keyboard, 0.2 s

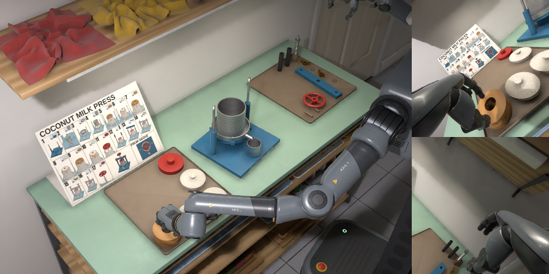R 536 1075 1811, -28 94 20, -76 -35 55, 66, tips 17 5 123, 27 88 125, 6 88 125, -13 40 66. L -117 1369 969, -15 98 13, 61 20 -77, 22, tips 17 -19 123, 26 -72 124, 6 -44 75, -13 -40 66. Base. Camera 2236, 0 70 71, 100 0 0

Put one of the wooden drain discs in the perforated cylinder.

L> a4 f13 s6 q1 z4
